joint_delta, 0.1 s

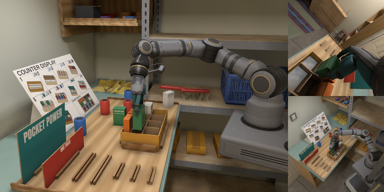R joints 25 71 89 84 -42 67 -53, 441 279 150, 0 0 -100, -29 96 0, 31, tips 13 9 104, 13 67 105, 6 38 53. Torso joints 512. Base. Camera 48 958 461, 46 -83 -32, -88 -48 1

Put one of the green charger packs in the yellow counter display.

R500500500500500500500485t501512499i501488498m500500500 B500500500
